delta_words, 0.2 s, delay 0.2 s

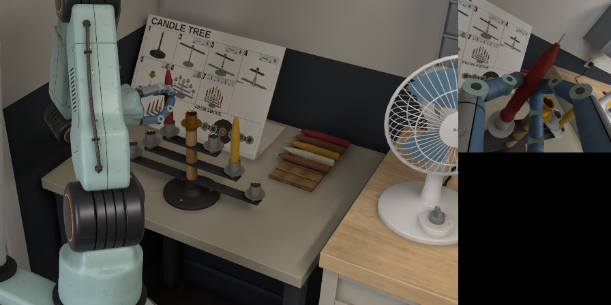R -118 780 1413, 79 7 61, 61 -1 -79, 13, tips 0 -23 146, 7 7 143, -8 7 143. Base. Camera 1039, 1 55 83, 100 -2 0

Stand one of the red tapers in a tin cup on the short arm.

R down 6 close 13t500510496i496492497m504494497 B500500500
